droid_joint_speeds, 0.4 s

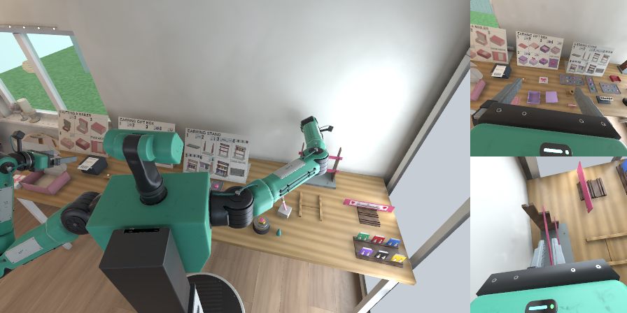R joints 87 58 -97 48 -119 86 99, 629 -778 220, -15 -55 -82, -96 26 -1, 15. L joints -18 58 80 138 -77 93 7, 337 452 488, 80 -29 -53, -34 -94 0, 110. Torso joints 678. Base. Camera -413 -236 1096, 76 -2 -65, -3 -100 -2

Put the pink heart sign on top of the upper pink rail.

[0.24, 0.41, -0.07, 0.50, -0.09, 0.17, -0.01, 0.82, 0.00, 0.01, 0.00, 0.00, 0.00, 0.00, 0.01, 0.00, -0.002, 0.000, 0.000, 0.000]
